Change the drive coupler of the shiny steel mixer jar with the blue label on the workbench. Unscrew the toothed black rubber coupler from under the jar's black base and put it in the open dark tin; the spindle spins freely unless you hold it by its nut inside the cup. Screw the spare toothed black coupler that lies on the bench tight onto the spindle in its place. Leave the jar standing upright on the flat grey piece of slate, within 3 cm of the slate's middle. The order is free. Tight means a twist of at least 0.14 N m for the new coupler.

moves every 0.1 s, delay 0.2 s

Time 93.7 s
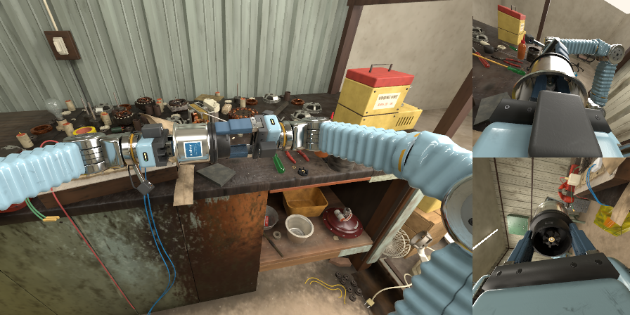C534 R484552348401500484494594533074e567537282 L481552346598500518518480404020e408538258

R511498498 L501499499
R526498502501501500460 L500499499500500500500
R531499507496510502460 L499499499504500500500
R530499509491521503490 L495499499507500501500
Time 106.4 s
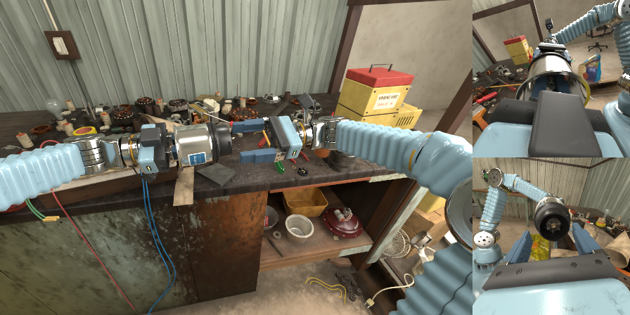C534 R495553348402501482482471594080e568537281 L481552345598500517516541410020e408538258

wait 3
R499498499
hold
hold
R500499499
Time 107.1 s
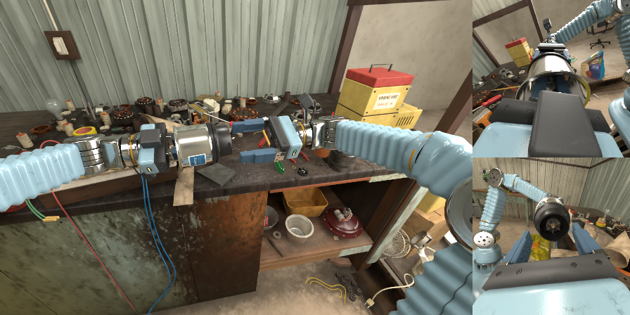C534 R495553348402501482482471594080e568537281 L481552345598500517516545412020e408538257

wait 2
R494498499
R489497499500500500497
R485497498500500500507
R484498498500500500504
R484498497
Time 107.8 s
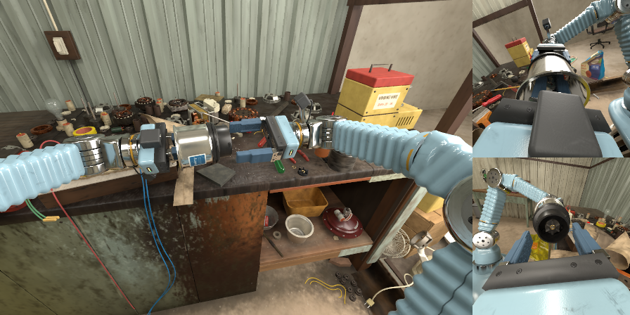C534 R492553348402501482482471594077e568537282 L481552345598500517516545412020e408538257

R486499495
R486499493
R486499492501499499500
R486499491
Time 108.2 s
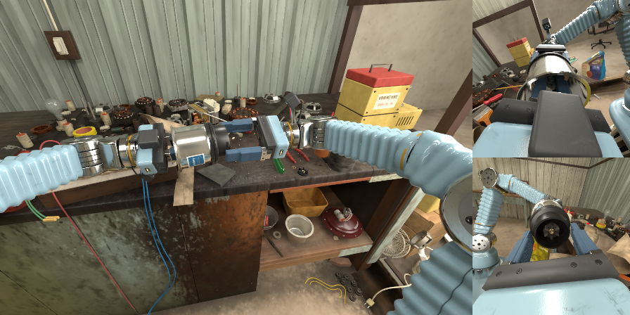C534 R488553348401500483484471594075e567537282 L479552345598499519517545412020e408538256

R487499490500497498460
R488500491500496498460
R489500491501495498460
R489500490501495498460
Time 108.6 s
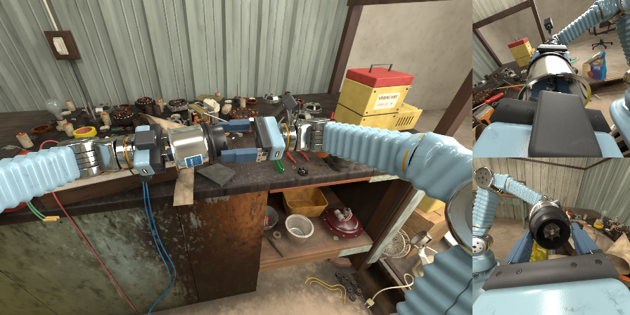C534 R486552348401499487487471595069e567537281 L478553345598499519517545412020e408538256

R489500490501494498490
R489500490501494498490
R489500490501494498490
hold
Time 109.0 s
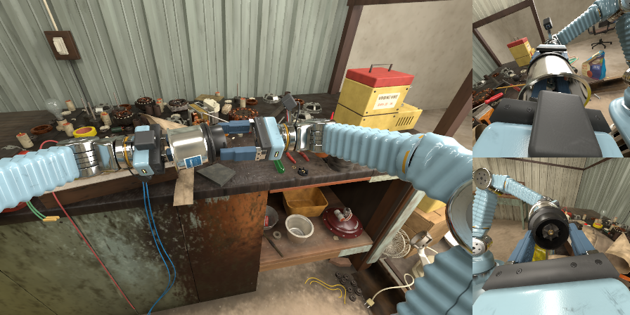C534 R486552348401499487488471595068e567537281 L478553345598500519517545412020e408538256

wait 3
L511497500504501501507
L511496501508500501500
L511496501510498500500
L510496501509496499500
L510495501507494497500
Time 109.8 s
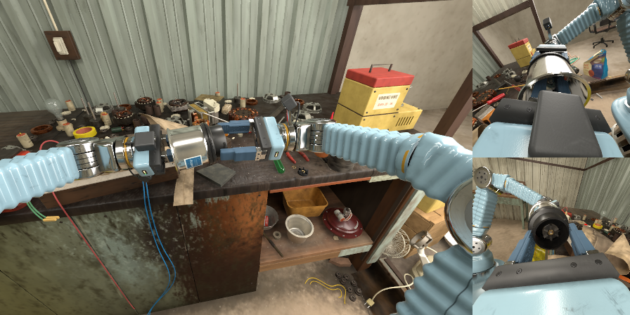C534 R486552348401499486487470594068e567537281 L478553345598499520518548414021e408538256

L509495501505493495500
L509494502504492494507
L509494503503492495500
R490500491499498499500 L512494504502494496500
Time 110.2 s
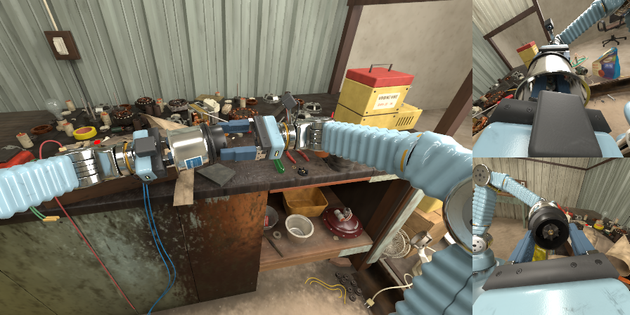C534 R486552348401500484485469594068e567537282 L478553345596493528527554420021e410536251

L514494505
L516494505
L518494505
L519494505
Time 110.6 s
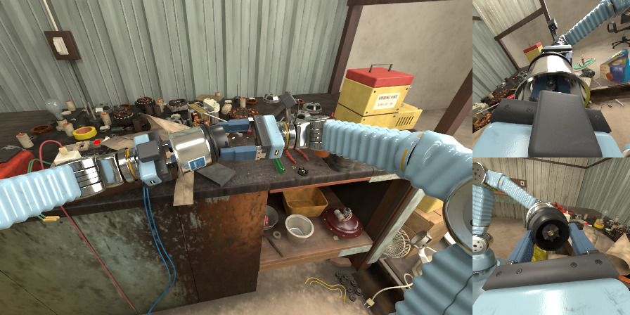C534 R486552348401500486486470594070e567537281 L479553345594490533533554422021e410536250

L519494504
L518494503
hold
hold
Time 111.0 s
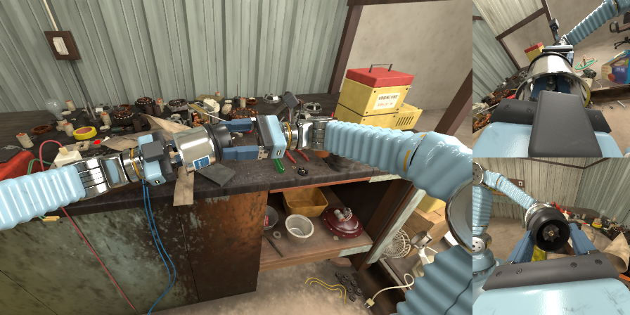C534 R487552349401500487488470595070e567537281 L481553346593490534534554423021e410536250

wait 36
L516493503
hold
R483501487
hold
hold
hold
hold
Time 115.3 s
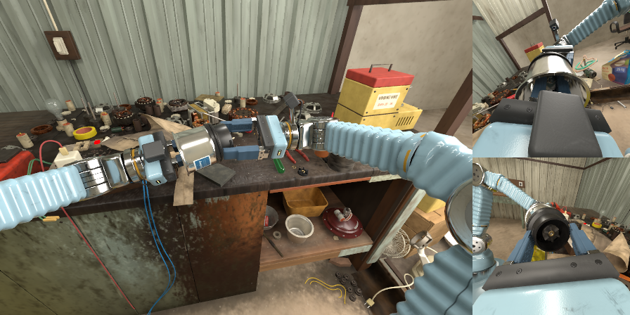C534 R487552349401500487487470595070e567537281 L481553346593490534534554423021e410536250

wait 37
L516493503502500499490
hold
hold
L516493503501501499500
hold
hold
hold
hold
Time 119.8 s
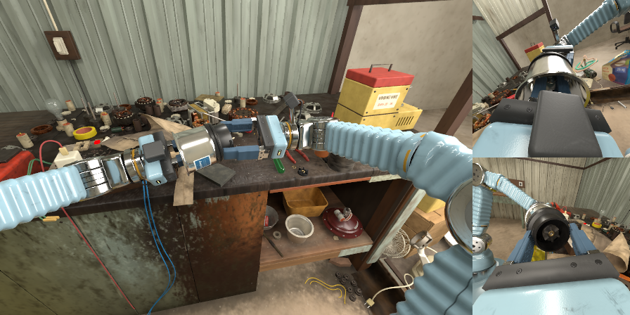C534 R488552349401500487488470595070e567537281 L481553346593490535535554423021e410536250

hold
R487501487 L512494502
R491501488500494498524 L508494501
R496501490 L505493501
R500500493 L503494501
R505500497 L503496498
R507500499 L501496498
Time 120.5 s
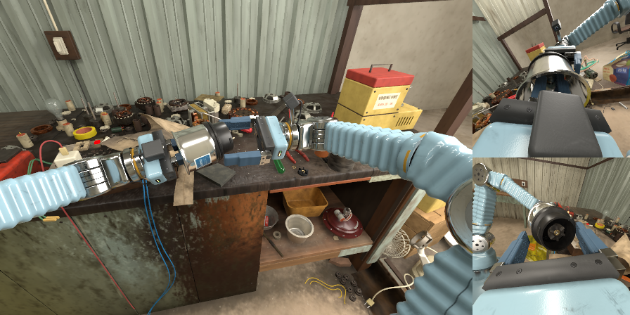C534 R488552347401500484484470594094e567537281 L481552346593489535535554423020e410536250

L500497499
R503499499 L500498499500501500500
R501498498500500500500 L500498499500505503500
L500498498500509506500
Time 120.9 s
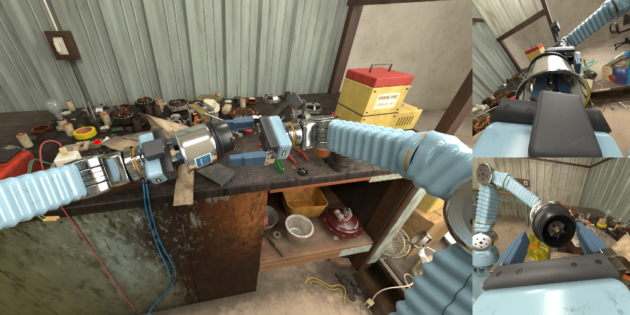C534 R490553347402501482482470594094e567537281 L481552346594489533534554423020e410536251

L500499498499511507500
R500499499 L500499498499512507500
L500499499499510506500
L500499499499507505500
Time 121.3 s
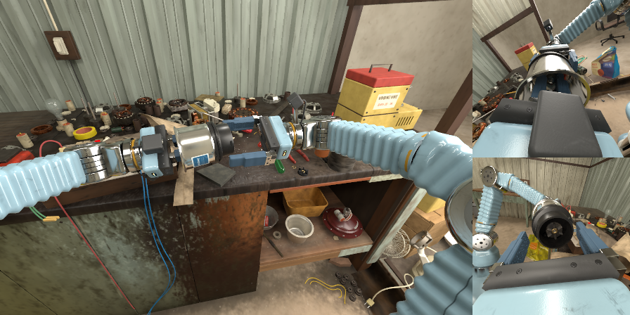C534 R490553347402501482483471594094e567537281 L481552345598498519517556419020e408538257

R500498499
L500497498
hold
hold
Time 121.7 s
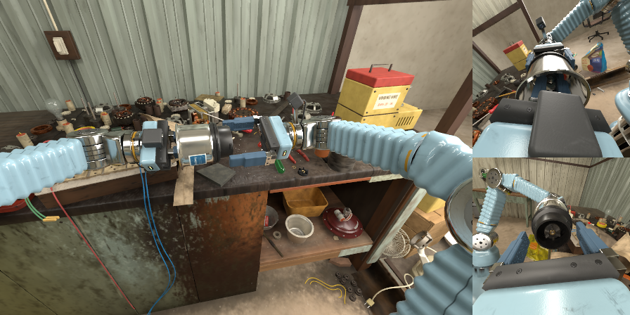C534 R490553347402501482483471594094e567537281 L481552345599503513509555417020e408539260

hold
R495498498500500500491
R491498497
R488498497
R489499497
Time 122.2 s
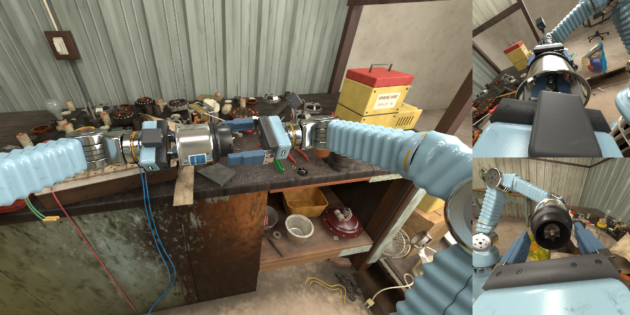C534 R488553347402501482482471594085e567537281 L481552345599503513509555417020e408539260

R490499497
R492499497
R493499498
R495498498500500500460
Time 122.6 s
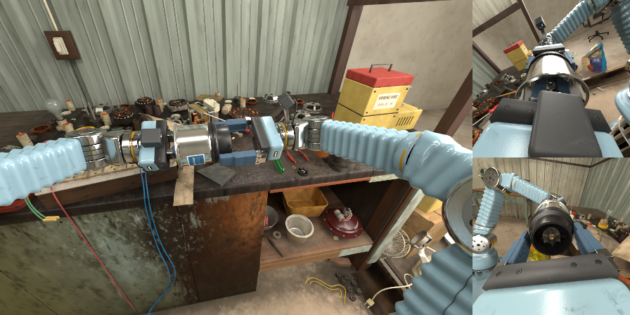C534 R485553346402501482482471594085e567537282 L481552345599503513509555417020e408539260

R496498498500500500460
R496498498500500500460
R496499497500500500490
R496499497500500501490
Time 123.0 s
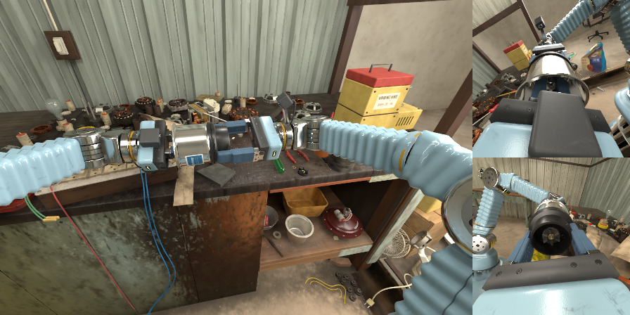C534 R484553346402502482483471594070e567537282 L480552345599503513509555417020e408539259

R496499498500500501490
R496498498
hold
hold
